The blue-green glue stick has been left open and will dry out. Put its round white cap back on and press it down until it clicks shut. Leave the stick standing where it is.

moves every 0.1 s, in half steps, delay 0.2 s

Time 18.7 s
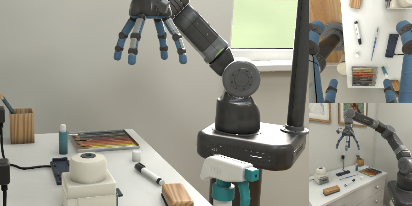C512 R497532536501600496410503543150t500414647i586500647m500586647r414500647e509499624

hold
R501504503t500506500i494500500m500494500r506500500
R501508507501502503500t500512500i489500500m500489500r511500500
R501520514499506506500i489500500m500489500r511500500
R502532524500508509500t500509499i490500499m500490499r510500499
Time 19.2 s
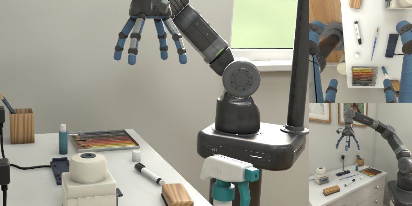C512 R497532536501600496410503543149t500417647i582500647m500582647r418500647e509499624

R504548537499512513500t500506500i489500500m500489500r511500500
R506562547501516519500t500505500i489500500m500489500r511500500
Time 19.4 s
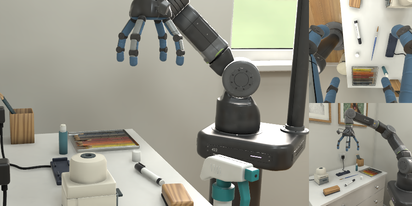C512 R497534537499600496411501545133t500426647i575500647m500575647r425500647e510499627

R508574555501520523500t500506500i488500500m500488500r512500500
R510580559500522525500t500507500i489500500m500489500r511500500
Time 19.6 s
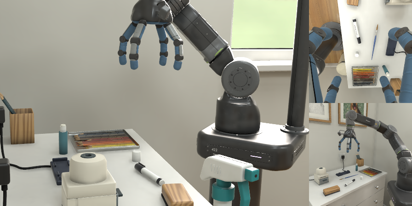C512 R497538540496600496412498548123t500429647i568500647m500568647r432500647e510498632

R512584560500522525500t500507500i489500500m500489500r511500500
R513584558500522525500t500508500i488500500m500488500r512500500
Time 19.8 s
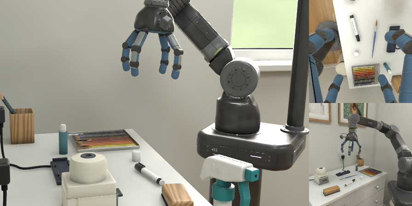C512 R497544544489599497415492552113t500433647i562500647m500562647r439500647e512497638

R511586557500522525500t500508500i488500500m500488500r512500500
R512586555500522525500t500509500i488500500m500488500r512500500
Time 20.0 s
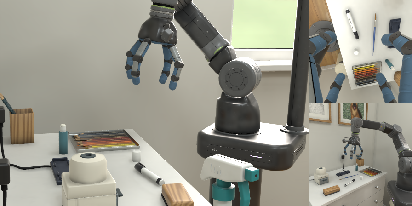C512 R498552550480598498421485559099t500439647i554500647m500554647r446500647e515496643

R512586555500522525500t500509500i488500500m500488500r512500500e530488536
R513586554500522525500t500510500i488500500m500488500r512500500e529486526
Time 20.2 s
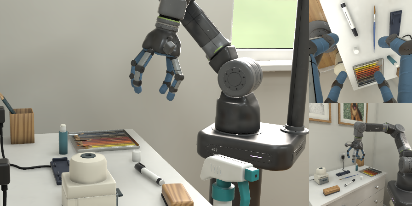C512 R499557554474597499424481562090t500443647i548500647m500548647r452500647e518495647

R510588552500522525500t500512500i487500500m500487500r513500500e529484514
R508590551500522525500t500512500i488500500m500488500r512500500e531478502
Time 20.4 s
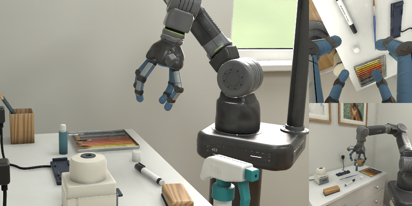C512 R500564558468595500430476567078t500448647i542500647m500542647r458500647e520494649

R505590549501522523500t500512500i494500500m500494500r506500500e533472486
R499592546501522523500t500512500i495500500m500495500r505500500e533468470
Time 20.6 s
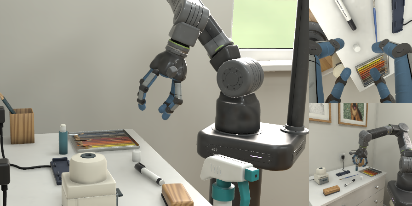C512 R500573563459591503438470572059t500457647i533500647m500533647r467500647e523493650

R494586538501520523500t500504500i497500499m500497499r503500499e530468455
R490576529500518521500t500509497i483500494m500483494r517500494
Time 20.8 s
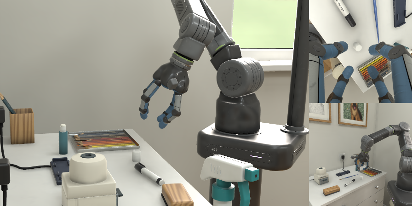C512 R500578566455589505443467575051t500463647i530500647m500530647r470500647e525490648

R489556519500514516500t500503500i499500500m500499500r501500500
R489538512t500505498i495500498m500495498r505500498
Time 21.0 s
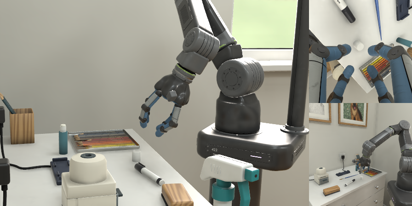C512 R500585569450586508449463578045t500467647i528500647m500528647r472500647e527487644

R490520506499504506500t500512496i488500494m500488494r512500494
R494510503t500500501i504500501m500504501r496500501
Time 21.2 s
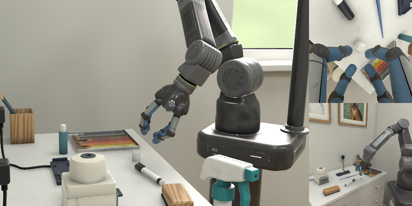C512 R499590571446584510454461580035t500471646i522500645m500522645r478500645e529486640

Rt500499502i508500503m500508503r492500503
Rt500495503
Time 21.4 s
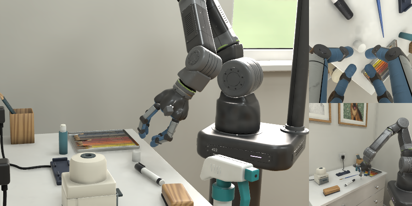C512 R498592571445583510456461581024t500476644i517500642m500517642r483500642e529485639

hold
hold
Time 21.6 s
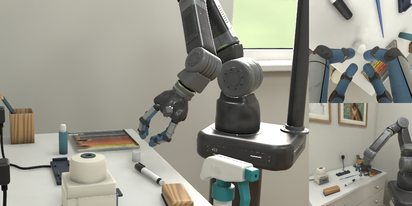C512 R498592571445583510456461581035t500473646i524500645m500524645r476500645e529485639

R496508500
R490516501
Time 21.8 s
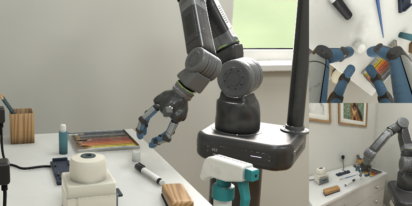C512 R498592571445583510456461581039t500472646i527500647m500527647r473500647e529485639

R477534503
R469548506501502498500
